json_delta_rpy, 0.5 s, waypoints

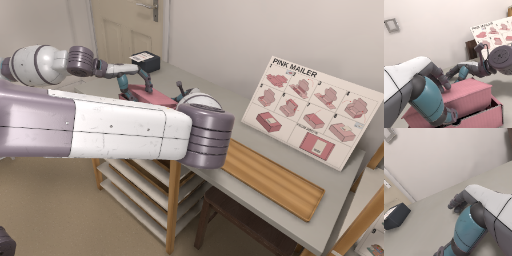R 918 3 36, 12 87 -48, 99 -14 0, 112, tips 22 -8 152, 30 124 155, 5 124 155. L 729 38 110, 32 -36 -87, -93 5 -36, 51, tips 21 -22 153, 29 -93 155, 6 -93 155. Base. Camera 135 -665 641, 64 47 -60, 64 -76 9

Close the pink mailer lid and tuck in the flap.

{"right": {"position": {"x": -0.6, "y": 1.5, "z": -0.3}, "rotation": {"roll": 0.1, "pitch": 0.2, "yaw": -0.7}, "grip": 1.00, "thumb": {"thumb_x": 4.0, "thumb_y": -6.0, "thumb_z": -0.8}, "middle": {"middle_x": 0.0, "middle_y": 0.2, "middle_z": 0.0}}, "left": {"position": {"x": -4.4, "y": -0.1, "z": -7.9}, "rotation": {"roll": 0.0, "pitch": -3.0, "yaw": 0.2}, "grip": 0.29, "thumb": {"thumb_x": 1.1, "thumb_y": -7.6, "thumb_z": -0.4}, "index": {"index_x": 0.0, "index_y": -0.2, "index_z": 0.0}}, "base": {"forward": -0.1, "left": -0.1, "turn_left": 0.0}}
